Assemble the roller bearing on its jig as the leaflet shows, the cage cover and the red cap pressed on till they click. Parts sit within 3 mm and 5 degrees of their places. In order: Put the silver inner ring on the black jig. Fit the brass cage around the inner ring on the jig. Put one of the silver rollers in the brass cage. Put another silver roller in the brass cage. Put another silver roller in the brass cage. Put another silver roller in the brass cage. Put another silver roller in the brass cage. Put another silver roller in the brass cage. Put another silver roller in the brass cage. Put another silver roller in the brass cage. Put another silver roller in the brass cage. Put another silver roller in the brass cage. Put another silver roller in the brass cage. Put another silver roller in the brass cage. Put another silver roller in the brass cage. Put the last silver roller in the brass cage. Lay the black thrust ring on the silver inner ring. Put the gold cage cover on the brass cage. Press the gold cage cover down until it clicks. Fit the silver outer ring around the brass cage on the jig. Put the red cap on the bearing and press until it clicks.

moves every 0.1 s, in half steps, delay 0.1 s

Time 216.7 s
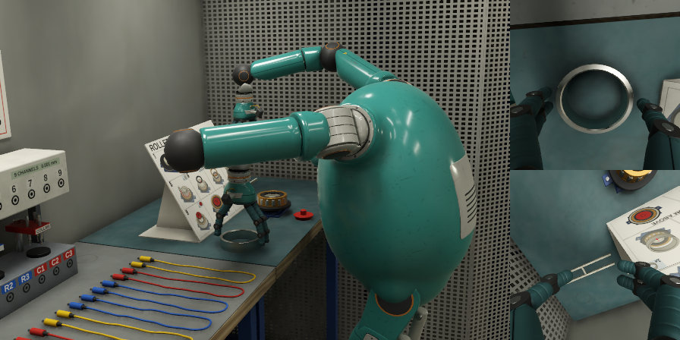C514 R490600755501600500431500428060t500461638i512538639m488538639e563530754 L489638633500600500413499549123t500571646i512430647m488430646e464566563

hold
hold
Lt500496500i500504500m500505500
Lt500495500i500505500m500506500
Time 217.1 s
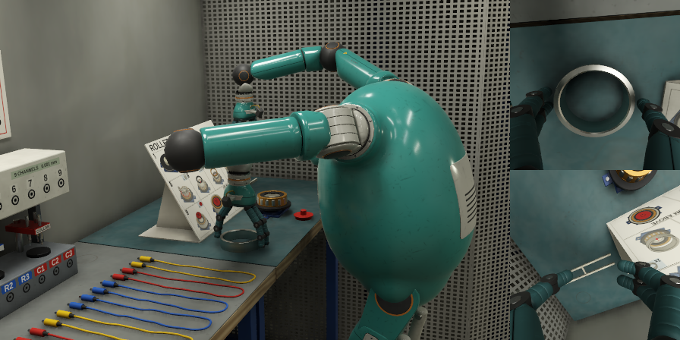C514 R490600755501600500430501428060t500461638i512538639m488538639e563530754 L489638633499600500413499549123t500570646i512431647m488431646e464565564

Li500505500m500506500
Lt500497500i500505500m500506500
Li500505500m500506500
Lt500498500i500504500m500506500
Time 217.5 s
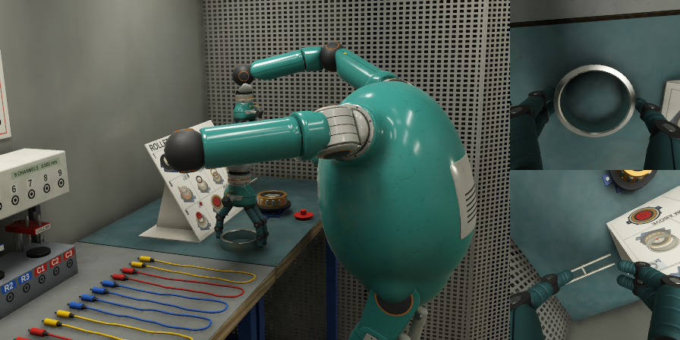C514 R490600755501600500431501428060t500461638i512538639m488538639e563530754 L489638633499600501413499549109t500565646i512438647m488439646e464565564

Lt500497500i500505500m500500501
Lt500496500i500499500
Lt500498500i500502500m500505500
Lt500492502i500508502m500511501
Lt500485502i500515502m500515501
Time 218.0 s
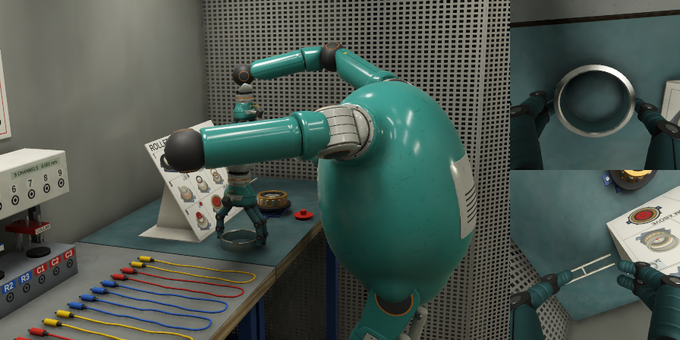C514 R490600755501600500431500428060t500461638i512538639m488538639e563530754 L489638633499600500413499549103t500561646i512441647m488441647e464565564

Lt500483502i500515502m500516502
Lt500482501i500515501m500516501
Lm500516501
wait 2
L499492502
L500484504
L507470528
